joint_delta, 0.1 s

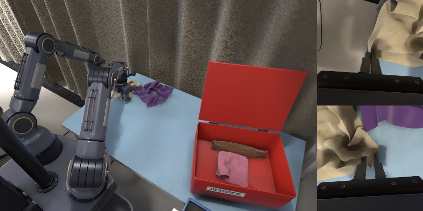R joints -36 72 -16 56 -2 62 40, 562 83 14, 0 0 -100, -16 -99 -1, 17. L joints -8 47 -21 82 -6 51 5, 548 267 23, 0 0 -100, 15 -99 0, 2. Torso joints 515. Base. Camera -75 -577 868, 59 38 -72, 54 -84 0

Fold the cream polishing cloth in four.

R501501500503500497500496 L500500500500500500500498 B500500500
